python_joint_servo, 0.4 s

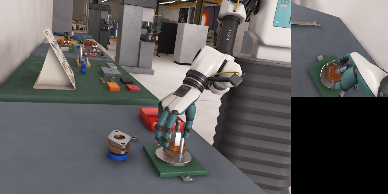R joints 15 4 93 -19 -78 36, 509 -317 66, 0 -1 -100, 79 -61 0, 67, tips 15 6 124, 24 88 126, 6 88 126, -10 40 66, -21 39 59. Torso joints 414. Base. Camera 1173 -292 333, -95 -17 -25, -20 97 11
arm.servo_j([0.267, 0.068, 1.622, -0.324, -1.361, 0.635])
arm.gripper.move(0.067)
arm.move_thumb(0.015, 0.006, 0.124)
arm.move_index(0.024, 0.088, 0.126)
arm.move_middle(0.006, 0.088, 0.126)
arm.move_ring(-0.010, 0.040, 0.066)
arm.move_little(-0.021, 0.039, 0.059)
torso.move(0.414)
base.move(0.000, 0.000, 0.000)

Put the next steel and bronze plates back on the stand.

arm.servo_j([0.335, 0.085, 1.735, -0.299, -1.532, 0.575])
arm.move_ring(-0.010, 0.041, 0.066)
